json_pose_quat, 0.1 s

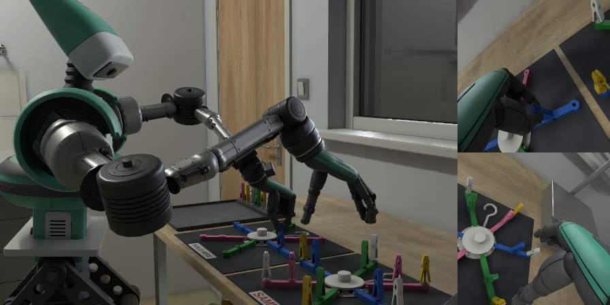R 522 -285 187, 0 0 -100, 100 0 0, 96, tips 15 -12 123, 21 106 124, 4 106 125, -13 107 122, -28 104 102. L 503 74 74, 1 1 -100, -94 -33 -1, 0, tips 15 -36 124, 16 -56 126, 7 -45 63, -10 -43 56, -22 -42 51. Base. Camera 187 -1243 441, 14 98 -13, 99 -14 -2
{"right": {"position": [0.522, -0.285, 0.187], "rotation": [0.001, -0.707, -0.707, 0.000], "gripper": 0.096, "thumb": [0.015, -0.012, 0.123], "index": [0.021, 0.106, 0.124], "middle": [0.004, 0.106, 0.125], "ring": [-0.013, 0.107, 0.122], "little": [-0.028, 0.104, 0.102]}, "left": {"position": [0.503, 0.074, 0.074], "rotation": [0.008, -0.815, 0.579, -0.002], "gripper": 0.000, "thumb": [0.015, -0.036, 0.124], "index": [0.016, -0.056, 0.126], "middle": [0.007, -0.045, 0.063], "ring": [-0.010, -0.043, 0.056], "little": [-0.022, -0.042, 0.051]}, "base": [0.000, 0.000, 0.000]}

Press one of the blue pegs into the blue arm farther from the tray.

{"right": {"position": [0.524, -0.285, 0.187], "rotation": [0.001, -0.707, -0.707, 0.001]}, "left": {"position": [0.502, 0.075, 0.066], "rotation": [0.006, -0.815, 0.579, 0.003], "thumb": [0.016, -0.044, 0.121], "index": [0.018, -0.048, 0.123], "middle": [0.006, -0.045, 0.063]}}
